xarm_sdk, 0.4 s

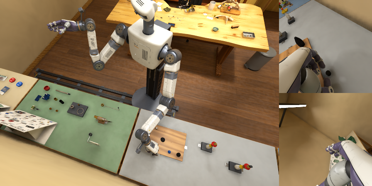R 451 -448 623, 99 3 11, 2 -100 2, 96, tips 15 -12 123, 21 106 124, 4 106 125, -13 107 122, -28 104 102. L 600 454 28, 23 6 -97, 25 -97 0, 13, tips 17 -27 107, 17 -67 108, 6 -43 74, -10 -41 66, -22 -39 59. Base. Camera 735 475 1186, -38 -32 -87, -61 79 -2
right.set_servo_cartesian([451.2, -447.6, 622.6, 10.1, -83.9, 171.3])
right.set_gripper_position(850)
right.move_thumb(14.9, -12.0, 123.1)
right.move_index(21.1, 105.7, 124.2)
right.move_middle(3.9, 106.3, 125.3)
right.move_ring(-12.6, 106.7, 121.6)
right.move_little(-28.1, 104.4, 102.2)
left.set_servo_cartesian([600.3, 453.5, 27.9, -179.9, -13.8, 14.7])
left.set_gripper_position(116)
left.move_thumb(16.9, -27.3, 106.7)
left.move_index(17.4, -67.3, 107.9)
left.move_middle(6.4, -43.4, 74.3)
left.move_ring(-10.0, -40.6, 65.8)
left.move_little(-21.7, -39.0, 59.4)
base.move(0.0, 0.0, 0.0)

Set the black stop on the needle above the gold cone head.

right.set_servo_cartesian([451.1, -447.2, 622.8, 10.4, -83.9, 171.1])
left.set_servo_cartesian([595.9, 466.8, 3.6, -179.9, -13.8, 14.7])
left.move_thumb(16.9, -27.2, 106.7)
left.move_middle(6.4, -43.5, 74.4)
left.move_little(-21.4, -39.0, 59.5)
base.move(0.0, -0.1, 0.0)
